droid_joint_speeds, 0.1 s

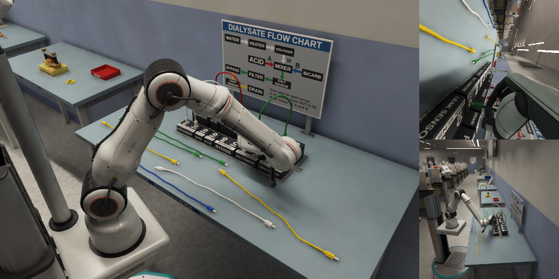R joints 22 29 107 46 94 128, 658 40 92, 75 47 -47, -49 87 8, 0, tips 26 56 154, 27 73 156, 9 64 89, -14 61 79, -31 60 72. Torso joints 455. Base. Camera -60 -737 836, 44 69 -57, 82 -57 -5

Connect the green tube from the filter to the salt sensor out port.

[0.00, 0.00, 0.00, 0.00, 0.00, 0.00, 1.00, 0.000, 0.000, 0.000, 0.000, 0.000, 0.000, 0.000, 0.000, 0.000, 0.000, 0.000, 0.000, 0.000, 0.000, 0.000, 0.000, 0.000, 0.000, 0.00]
